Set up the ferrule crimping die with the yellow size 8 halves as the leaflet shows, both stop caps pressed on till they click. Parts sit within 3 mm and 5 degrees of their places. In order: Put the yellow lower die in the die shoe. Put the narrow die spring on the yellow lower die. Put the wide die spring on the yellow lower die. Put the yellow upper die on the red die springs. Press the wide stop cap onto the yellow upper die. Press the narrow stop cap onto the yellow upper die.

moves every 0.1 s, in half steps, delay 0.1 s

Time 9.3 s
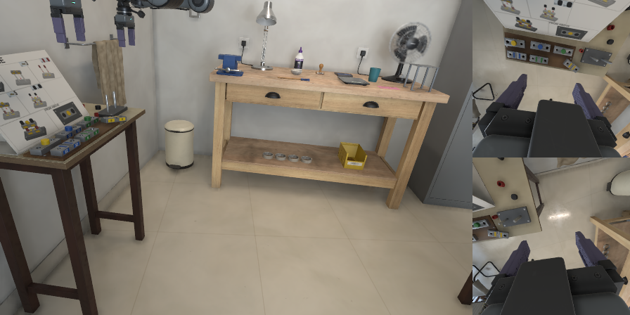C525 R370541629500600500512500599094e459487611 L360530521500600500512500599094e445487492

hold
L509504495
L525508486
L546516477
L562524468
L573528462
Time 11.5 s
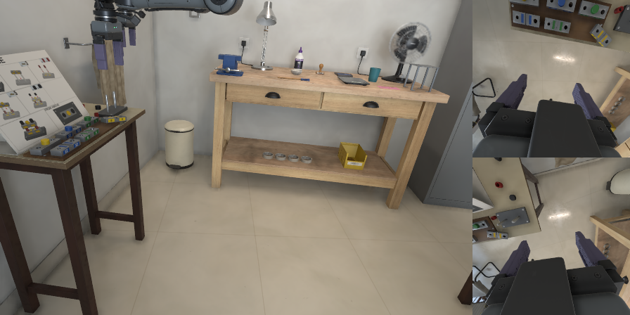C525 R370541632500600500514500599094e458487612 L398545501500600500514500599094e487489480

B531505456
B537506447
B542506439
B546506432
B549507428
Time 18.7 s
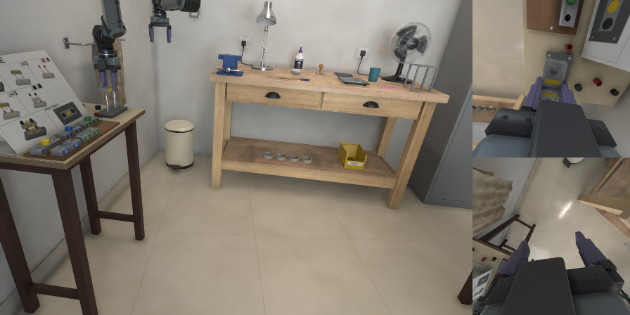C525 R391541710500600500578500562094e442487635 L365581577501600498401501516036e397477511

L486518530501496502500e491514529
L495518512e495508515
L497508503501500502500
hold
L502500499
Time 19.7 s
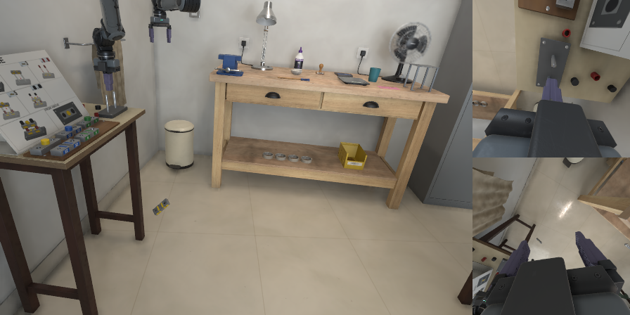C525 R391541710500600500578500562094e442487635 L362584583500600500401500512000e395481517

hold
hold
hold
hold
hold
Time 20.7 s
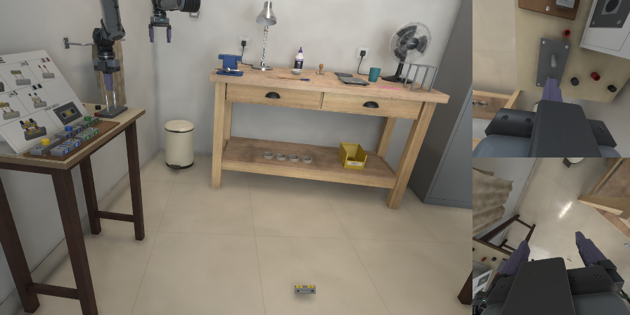C525 R391541710500600500578500562094e442487635 L362584583500600500401500512000e395481517

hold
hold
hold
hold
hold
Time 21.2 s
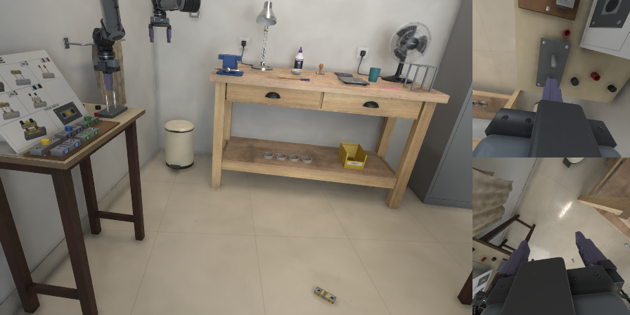C525 R391541710500600500578500562094e442487635 L362584583500600500401500512000e395481517

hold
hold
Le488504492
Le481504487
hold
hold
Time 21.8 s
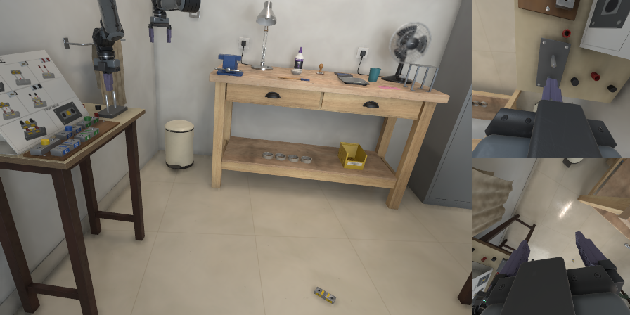C525 R391541710500600500578500562094e442487635 L362584583500600500401500512000e392482515

hold
B499500501
B496498503
B492496505
B487495508
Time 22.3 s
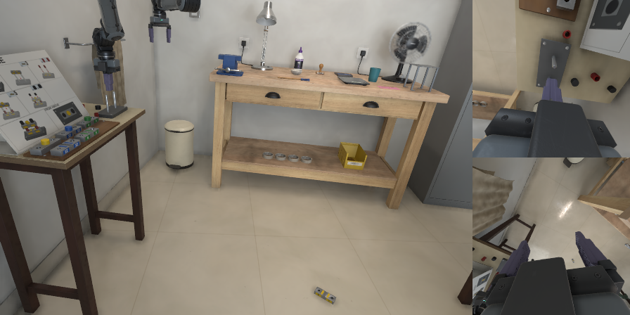C525 R391541710500600500578500563094e442487635 L363584582500600500401500511000e393482515

B482493511
B478491514
B475489517
B471487520
B466485522
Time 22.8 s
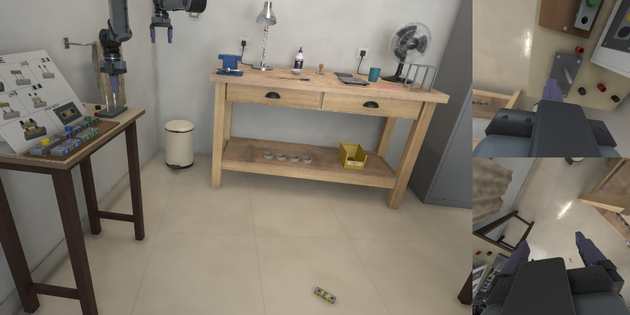C525 R395541701500600500574500567094e451487629 L374584573500600500400500505000e410482507

B462483524
B459482526
B456481529
B453479531
B450477533
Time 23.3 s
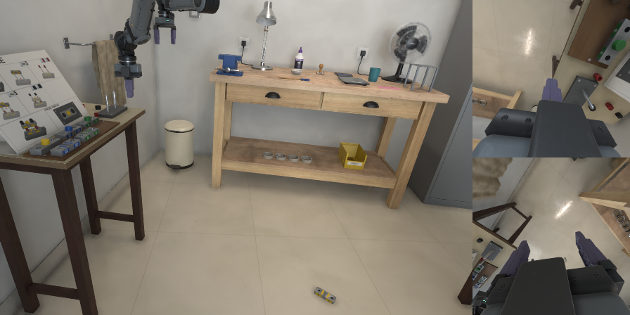C525 R404541687500600500567500575094e467487622 L397584557500600500400500495000e439482495

B448476535
B445475537
B442474538
B440472539
B439471541
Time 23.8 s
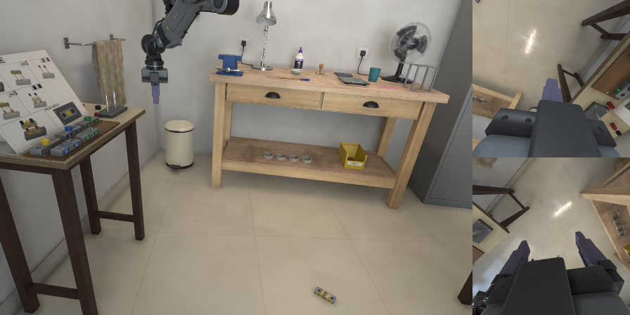C525 R419541670500600500555500583094e490487614 L430584540500600500402500480000e481482485

B437471542
B435471543
B435470543
B434469543
B434469544
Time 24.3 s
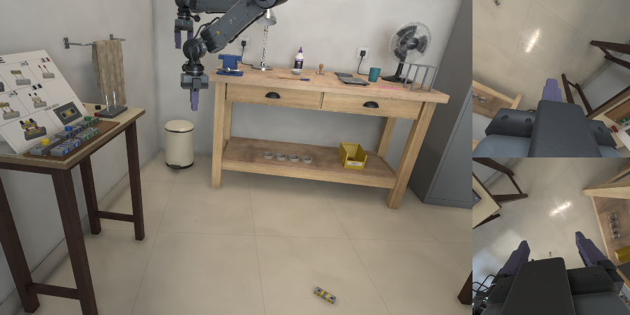C525 R436541654500600500542500591094e512487611 L466584528500600500406500466000e519481481

B434469544
B434470544
B434470544
B434470543
B435470542
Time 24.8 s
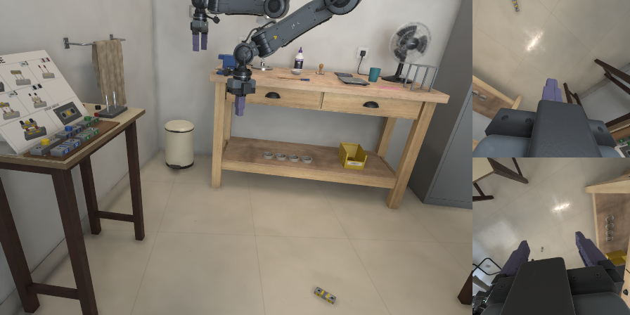C525 R460541639500600500524500597094e546487610 L514584520500600500414500449000e580481485

B437471542
B439472541
B441473539
B442473538
B444474537
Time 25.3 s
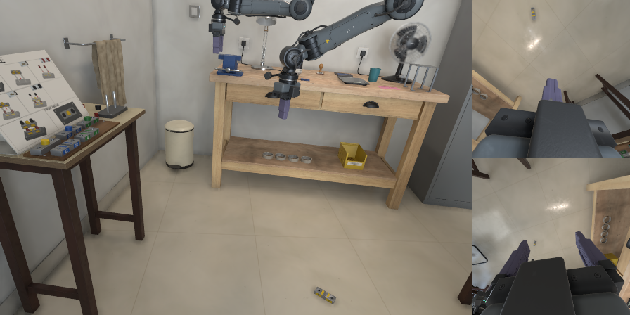C525 R480541631500600500510500599094e567487614 L550584521500600500422500437000e616481494

B447476535
B450478533
B453479531
B456480529
B459482527
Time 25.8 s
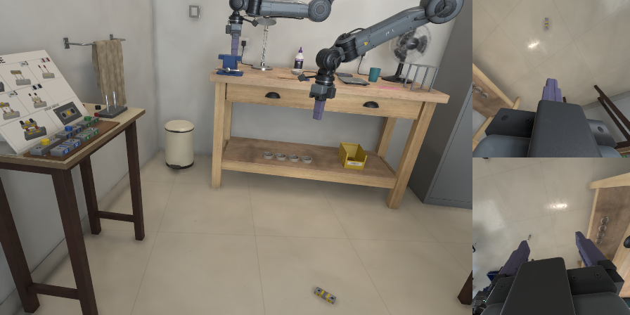C525 R501541625500600500496500600094e592487621 L586584526500600500432500427000e659481511

B463484525
B467485522
B470487519
B474489517
B478491514
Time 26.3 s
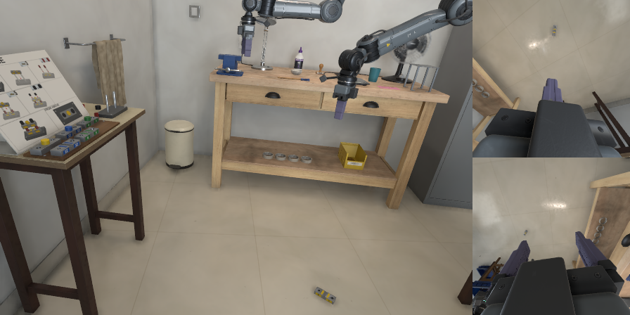C525 R514541623500600500488500599094e604487627 L607584532500600500438500422000e680481522

B483493511
B487494509
B491496506
hold
hold
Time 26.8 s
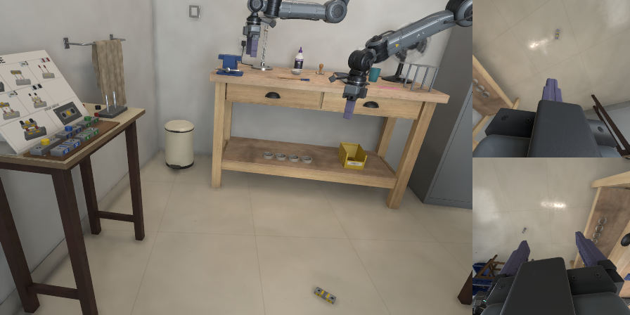C525 R518541623500600500485500599094e608487629 L614584534500600500440500420000e688481527

hold
hold
hold
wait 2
R500504500 L500504500
R500510500e500510500 L500510500e500510500
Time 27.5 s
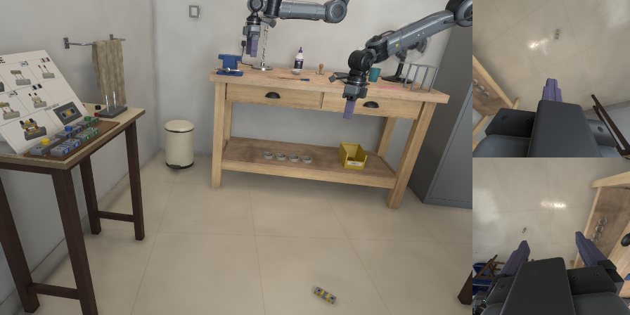C525 R518541623500600500485500599094e608487629 L613584534500600500440500420000e687482527

R500516500e500520500 L500516500e502518499
R500522500e500526500 L500522500e502524499
R500528500e500530500 L500528500e500530500
R500534500e500536500 L500534500e500536500
R500540500e500540500 L500540500e500540500
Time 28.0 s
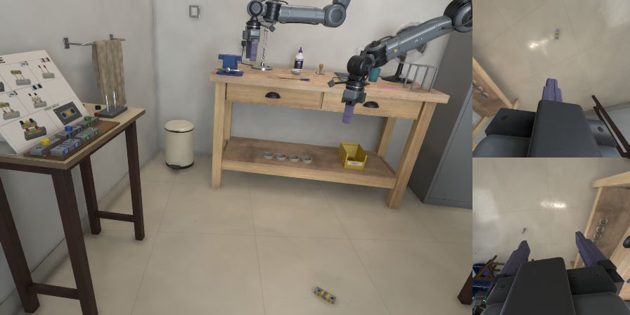C525 R518548623500600500485500599094e608495629 L613591534500600500440500420000e687489527

R500546500e500542500 L500546500e498542501
R500550500e500542500 L500550500e495542504
R500550500e500540500 L500550500e495542504
R500544500e500540500 L500542500e498540501
R500538500e500540500 L500538500e502540499
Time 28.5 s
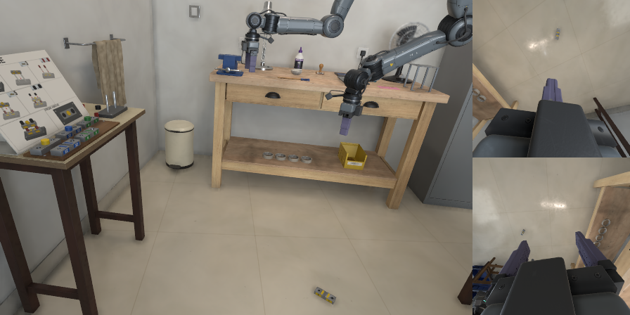C525 R518561623500600500485500599094e608506629 L613604534500600500440500420000e687501527

R500540500e500540500 L500542500e500540500
R500538500e500540500 L500540500e500540500
R500538500e500540500 L500538500e500540500
R500540500e500540500 L500540500e500540500
R500540500e500540500 L500540500e500540500
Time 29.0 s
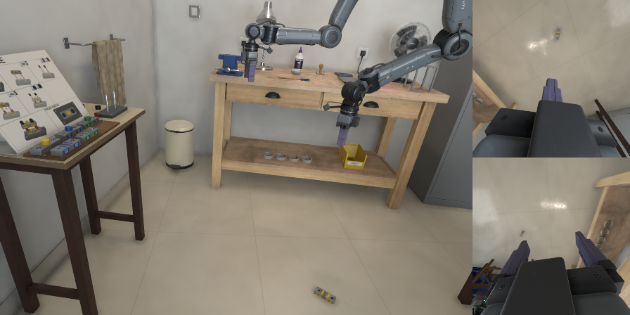C525 R518570623500600500485500599094e608515629 L613614534500600500440500420000e687510527

R500542500e500540500 L500540500e500540500
R500540500e500540500 L500538500e500540500
R500538500e500540500 L500538500e502540499
R500538500e500540500 L500538500e502540499
R500542500e500540500 L500542500e500540500
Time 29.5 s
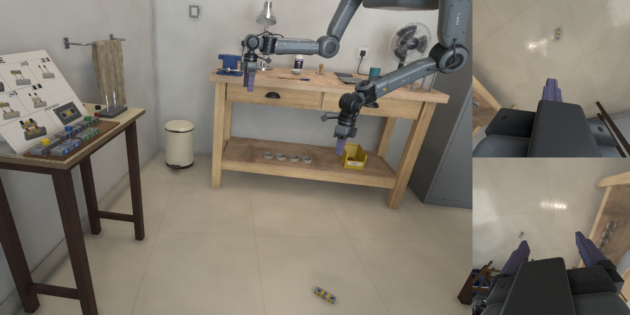C525 R518583623500600500485500599094e608529629 L613626534500600500440500420000e687523527

R500542500e500540500 L500542500e498540501
R500538500e500540500 L500538500e500540500
R500536500e500540500 L500538500e502540499
R500538500e500540500 L500538500e502540499
R500542500e500540500 L500542500e498540501
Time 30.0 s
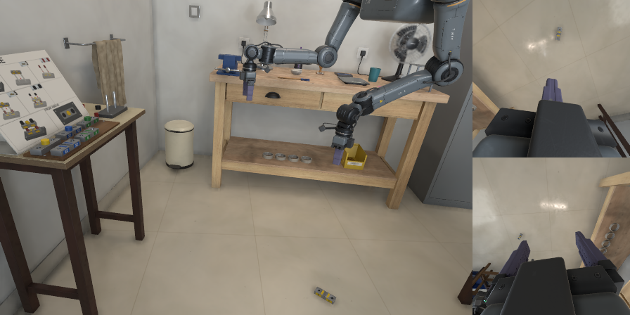C525 R518594623500600500485500599094e608540629 L613637534500600500440500420000e687534527

R500542500e500540500 L500542500e498540501
R500540500e500540500 L500538500e500540500
R500538500e500540500 L500536500e502540499
R500540500e500540500 L500540500e500540500
R500538500e500540500 L500540500e500540500
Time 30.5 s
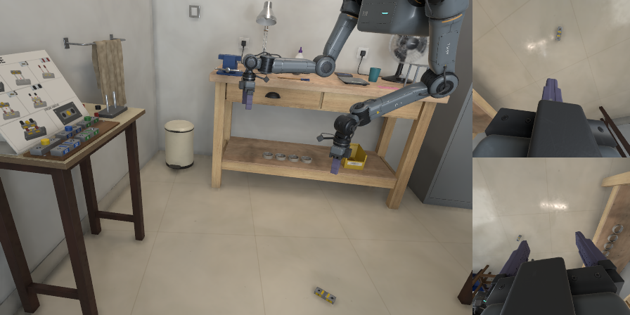C525 R518605623500600500485500599094e608551629 L613648534500600500440500420000e687545527

R500540500e500540500 L500540500e500540500
R500542500e500540500 L500542500e500540500
R500542500e500540500 L500542500e498540501
R500540500e500540500 L500540500e500540500
R500538500e500540500 L500538500e500540500
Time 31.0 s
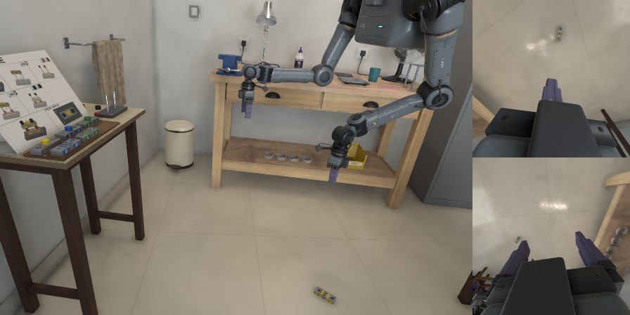C525 R518617623500600500485500599094e608562629 L613660534500600500440500420000e687557527

R500538500e500540500 L500538500e502540499
R500540500e500540500 L500538500e500540500
R500538500e500540500 L500538500e500540500
R500540500e500540500 L500540500e500540500
R500540500e500540500 L500540500e500540500
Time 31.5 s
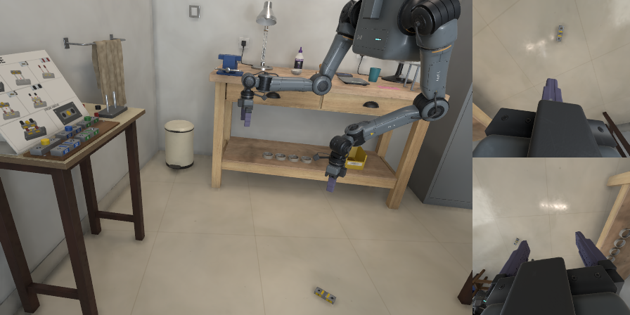C525 R518627623500600500485500599094e608573629 L613671534500600500440500420000e687568527

R501542502e500540500 L500542500e500540500
R500540500e500540500 L500540500e500540500
R500534500e500540500 L500534500e502540499
R500528500e500540500 L500528500e505538496
R500522500e500532500 L500522500e505532496
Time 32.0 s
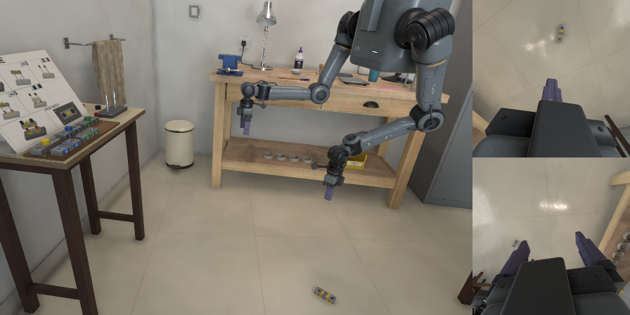C525 R518638623500600500485500599094e608584629 L613681534500600500440500420000e687579527

R500516500e500520500 L500516500e502520499
R500510500e500508500 L500510500e498508501
Le498502501
hold
L500502500
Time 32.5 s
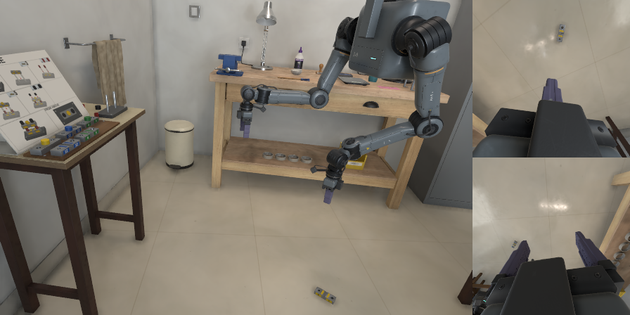C525 R518641623500600500485500599094e608587629 L613684534500600500440500420000e687581527

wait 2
L500502500
R500506500 L500506500
R500514500e500514500 L500514500e500514500
R500520500e500526500 L500522500e502526499
R500528500e500532500 L500528500e502532499
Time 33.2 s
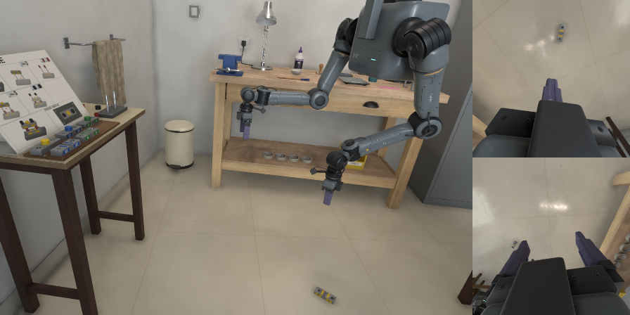C525 R518644623500600500485500599094e608590629 L613687534500600500440500420000e687584527

R500534500e500536500 L500534500e502536499
R500542500e500540500 L500542500e500540500
R500548500e500540500 L500548500e497542503
R500550500e500540500 L500550500e495540504
R500546500e500540500 L500546500e497540503
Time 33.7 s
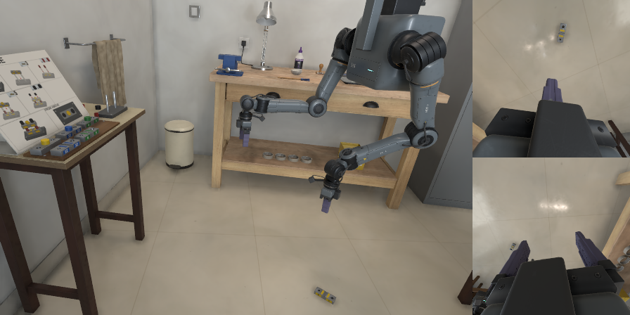C525 R518656623500600500485500599094e608601629 L613699534500600500440500420000e687595527

R500542500e500540500 L500540500e500540500
R500540500e500540500 L500540500e500540500
R500540500e500540500 L500540500e500540500
R500538500e500540500 L500538500e500540500
R500540500e500540500 L500538500e500540500
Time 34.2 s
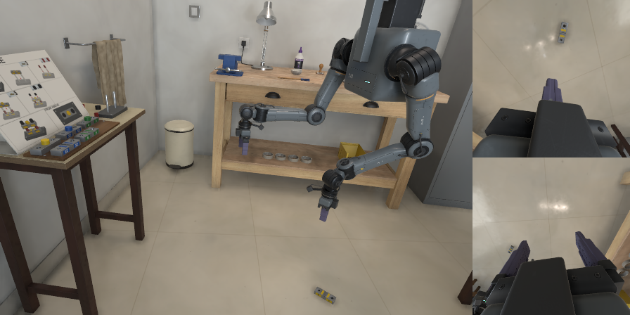C525 R518666623500600500485500599094e608610629 L613710534500600500440500420000e686604527

R500538500e500540500 L500538500e500540500
R500540500e500540500 L500542500e500540500
R500540500e500540500 L500540500e500540500
R500540500e500540500 L500538500e500540500
R500540500e500540500 L500540500e500540500
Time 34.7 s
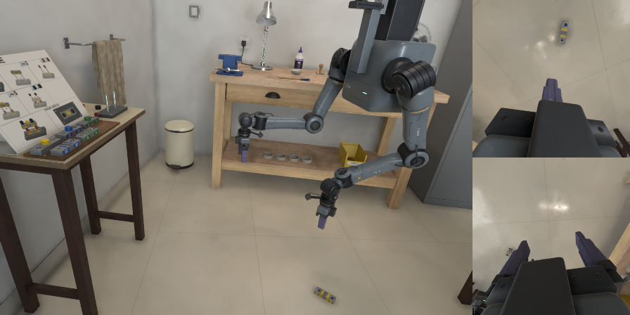C525 R518679623500600500485500599094e608623629 L613722534500600500440500420000e687618527

R500540500e500540500 L500542500e500540500
R500540500e500540500 L500540500e500540500
R500540500e500540500 L500540500e500540500
R500540500e500540500 L500540500e500540500
R500540500e500540500 L500540500e500540500
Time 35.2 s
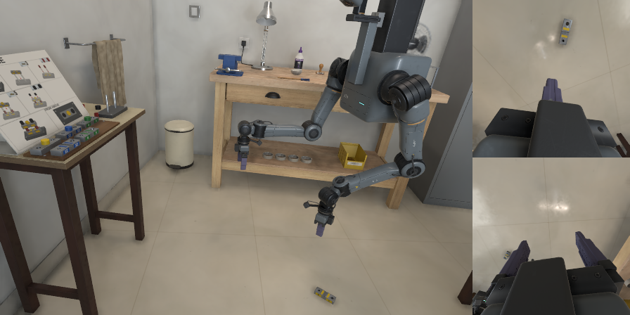C525 R518690623500600500485500599094e608634629 L613733534500600500440500420000e687629527

R500538500e500540500 L500538500e502540499
R500538500e500540500 L500538500e500540500
R500540500e500540500 L500540500e500540500
R500540500e500540500 L500540500e500540500
R500540500e500540500 L500540500e500540500
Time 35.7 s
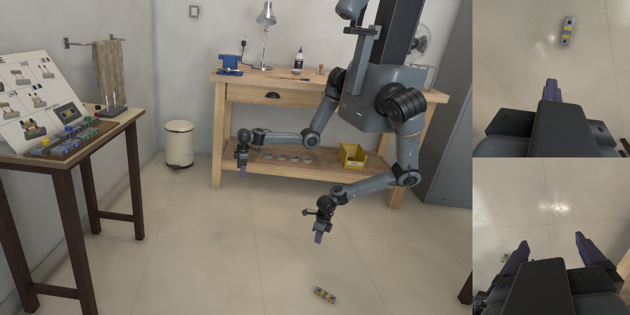C525 R518701623500600500485500599094e608645629 L613744534500600500440500420000e687640527

R500540500e500540500 L500540500e500540500
R500540500e500540500 L500540500e500540500
R500540500e500540500 L500538500e500540500
R500540500e500540500 L500540500e500540500
R500538500e500540500 L500540500e500540500
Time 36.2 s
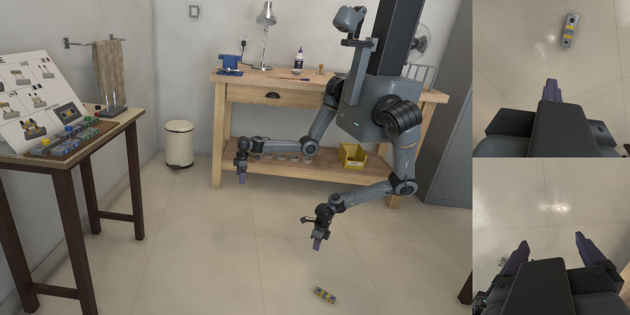C525 R518711623500600500485500599094e608654629 L613754534500600500440500420000e687649527

R500534500e500540500 L500534500e503540497
R500526500e500538500 L500526500e506538495
R500518500e500526500 L500518500e503526497
R500510500e500512500 L500510500e500512500
hold
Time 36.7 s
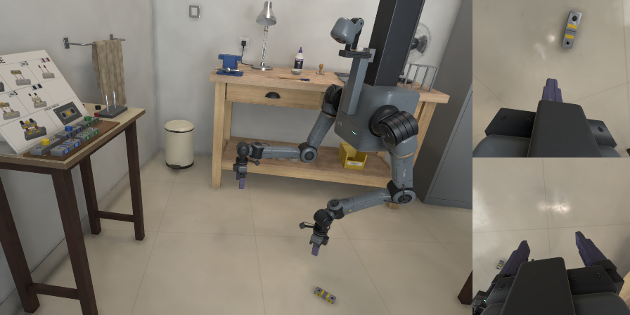C525 R518718623500600500485500599094e608665629 L613762534500600500440500420000e687659526

hold
L508510485500500500540
L518520469500500500540
L529534457500500500540
L534544447500500500540
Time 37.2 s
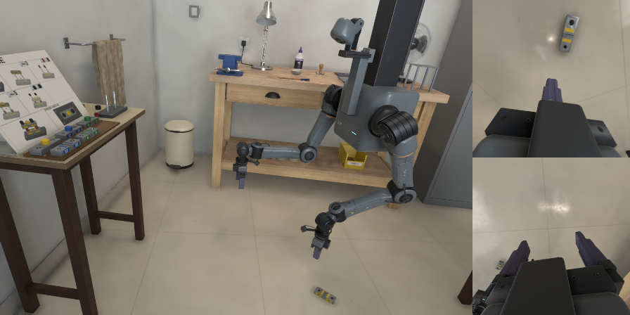C525 R518718623500600500485500599094e608665629 L617766528500600500440500420000e689658527

L534554445500500500540
L533564446500500500540e488508486
L530570448501502502533e481514477
L527572451
L522570461
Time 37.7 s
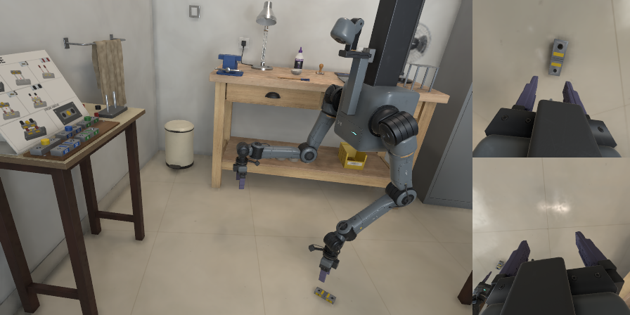C525 R518718623500600500485500599094e608665629 L625782515500600500439500420056e686660524

L518564472
L510552484
L503538495
L502520499
hold
